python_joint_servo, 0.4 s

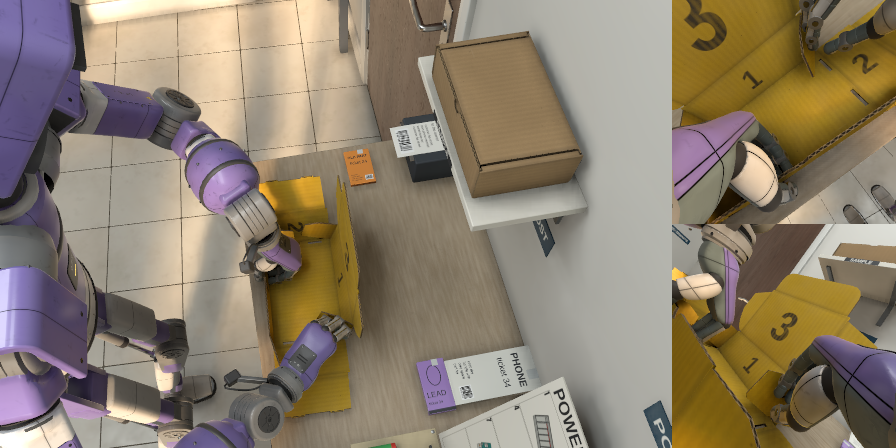R joints 21 50 -44 106 -4 1 45, 435 -108 42, 47 42 -78, 58 51 63, 9, tips 15 35 124, 21 58 125, 4 59 125, -13 60 121. L joints 49 26 -63 111 35 -97 62, 336 34 18, -46 3 -89, -89 6 46, 9, tips 16 -33 123, 21 -57 123, 4 -57 122, -12 -59 121. Torso joints 511. Base. Camera 392 -522 1214, 7 47 -88, 98 -18 -2
right.servo_j([0.362, 0.874, -0.763, 1.842, -0.068, 0.016, 0.780])
right.gripper.move(0.009)
right.move_thumb(0.015, 0.035, 0.124)
right.move_index(0.021, 0.058, 0.125)
right.move_middle(0.004, 0.059, 0.125)
right.move_ring(-0.013, 0.060, 0.121)
left.servo_j([0.856, 0.456, -1.106, 1.929, 0.609, -1.693, 1.090])
left.gripper.move(0.009)
left.move_thumb(0.016, -0.033, 0.123)
left.move_index(0.021, -0.057, 0.123)
left.move_middle(0.004, -0.057, 0.122)
left.move_ring(-0.012, -0.059, 0.121)
torso.move(0.511)
base.move(0.000, 0.000, 0.000)

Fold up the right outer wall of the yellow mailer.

right.servo_j([0.411, 0.787, -0.804, 1.898, -0.067, -0.272, 0.765])
right.gripper.move(0.010)
right.move_thumb(0.015, 0.034, 0.124)
right.move_index(0.021, 0.060, 0.126)
right.move_middle(0.004, 0.060, 0.125)
left.servo_j([0.849, 0.455, -1.109, 1.915, 0.623, -1.688, 1.082])
left.gripper.move(0.001)
left.move_thumb(0.016, -0.041, 0.122)
left.move_index(0.021, -0.056, 0.123)
left.move_middle(0.004, -0.060, 0.124)
left.move_ring(-0.012, -0.058, 0.121)
